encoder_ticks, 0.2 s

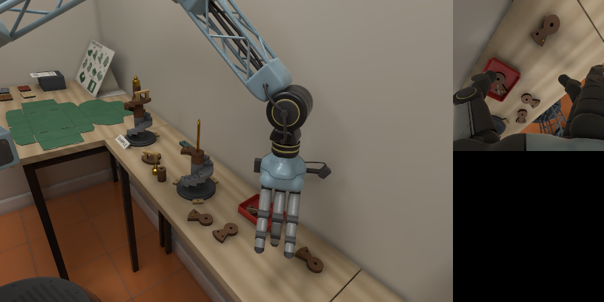R joints 27 55 -40 91 39 45 79, 493 -617 80, -3 -10 -99, -94 -35 7, 128, tips 0 -78 176, 30 120 161, 0 73 178, -30 125 157. Torso joints 524. Camera -22 -760 550, 74 44 -50, 55 -83 9
2355,2672,1595,3083,2495,2557,2942,128,0,-78,176,30,120,161,0,73,178,-30,125,157,524

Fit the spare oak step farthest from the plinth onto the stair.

2364,2686,1590,3062,2493,2568,2954,113,0,-71,176,30,125,156,0,62,178,-30,125,157,524
